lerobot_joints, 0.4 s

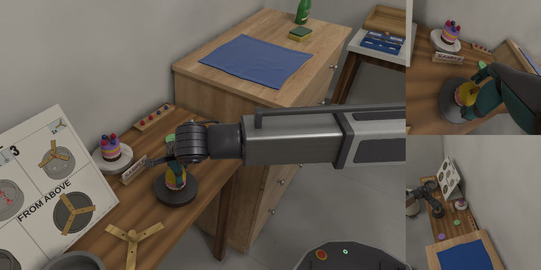R joints -20 85 159 -36 -77 81, 724 134 874, 0 1 -100, 57 -82 -1, 66, tips 15 7 122, 24 89 123, 7 88 123, -9 31 78, -18 33 69. Torso joints 635. Base. Camera 486 648 1495, 23 -72 -65, -94 -33 3
{"j1.pos": -19.7, "j2.pos": 84.6, "j3.pos": 159.1, "j4.pos": -36.1, "j5.pos": -76.6, "j6.pos": 81.0, "grip.pos": 71, "thumb_x.pos": 15.4, "thumb_y.pos": 7.2, "thumb_z.pos": 122.4, "index_x.pos": 24.1, "index_y.pos": 88.5, "index_z.pos": 123.0, "middle_x.pos": 6.5, "middle_y.pos": 88.0, "middle_z.pos": 123.1, "ring_x.pos": -8.6, "ring_y.pos": 31.3, "ring_z.pos": 78.0, "little_x.pos": -18.1, "little_y.pos": 32.6, "little_z.pos": 69.2, "t1.pos": 635.2, "forward.pos": 0.0, "left.pos": 0.0, "turn_left.pos": 0.0}

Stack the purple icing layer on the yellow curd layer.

{"j1.pos": -18.9, "j2.pos": 88.2, "j3.pos": 149.7, "j4.pos": -35.6, "j5.pos": -79.0, "j6.pos": 78.1, "grip.pos": 71, "thumb_x.pos": 15.4, "thumb_y.pos": 7.4, "thumb_z.pos": 122.5, "index_x.pos": 24.0, "index_y.pos": 89.3, "index_z.pos": 123.1, "middle_x.pos": 6.5, "middle_y.pos": 88.7, "middle_z.pos": 123.1, "ring_x.pos": -8.7, "ring_y.pos": 30.8, "ring_z.pos": 77.3, "little_x.pos": -17.9, "little_y.pos": 32.8, "little_z.pos": 69.6, "t1.pos": 635.2, "forward.pos": 0.1, "left.pos": 0.2, "turn_left.pos": 0.0}
